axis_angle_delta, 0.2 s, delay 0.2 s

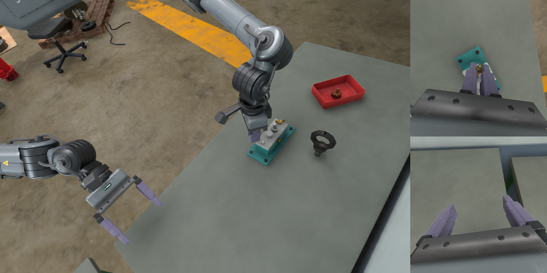R 524 -244 954, 79 0 -62, 10 -99 12, 94. L 577 131 897, 0 0 -100, -78 63 0, 13. Base. Camera 818 -193 1456, -51 34 -79, 73 65 -20

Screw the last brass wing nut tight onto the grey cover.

right position: 0.0 0.0 0.0
left position: 2.3 1.2 1.0; rotation: 0.01 0.00 1.00 38.8; gripper: 0.8
